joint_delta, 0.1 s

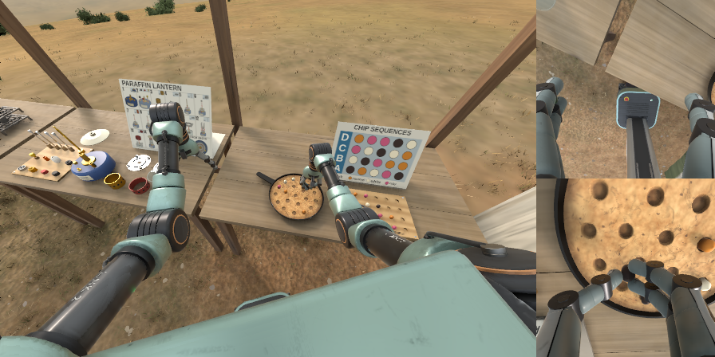R joints 30 11 62 9 -91 -71, 571 -331 72, 0 0 -100, 41 91 0, 5, tips 0 -12 145, 12 11 146, -12 9 146. L joints 48 -10 65 -8 -114 95, 629 151 267, 0 0 -100, 0 -100 0, 126, tips 0 75 145, 12 -74 147, -12 -74 147. Torso joints 859. Base. Camera 129 -18 793, 59 -14 -79, -23 -97 0

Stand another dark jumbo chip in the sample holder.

R445556589557462497495t500509497i500492497m500495498 L500500501499500500500 B500500500
